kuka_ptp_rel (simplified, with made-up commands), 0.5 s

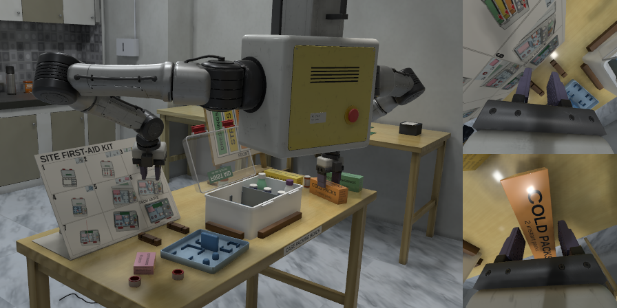R joints 82 75 -124 101 78 -49 34, 380 -493 61, 0 0 -100, -5 -100 0, 60. L joints 95 58 -124 128 57 -51 47, 423 232 179, 28 -19 -94, -57 -82 0, 30. Torso joints 407. Base. Camera -896 827 588, 81 -54 -23, -55 -83 3

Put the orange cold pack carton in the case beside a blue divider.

R: PTP_REL {A1 -0.03, A2 -0.02, A3 0.00, A4 -0.04, A5 -0.07, A6 -0.02, A7 0.01}
R: GRIP(35.1)
